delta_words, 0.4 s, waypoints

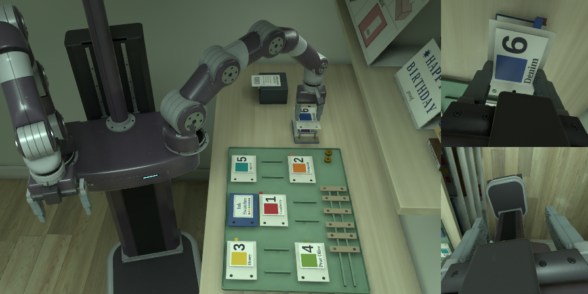R -382 813 655, 0 100 0, -98 0 -18, 94. L 289 1042 1258, -1 100 -1, 100 1 -3, 65. Base. Camera 1122, -2 69 73, 100 3 0

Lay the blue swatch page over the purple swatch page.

R right 0 tipaway 0 L left 1 down 17 tipaway 0 close 3 B500500500
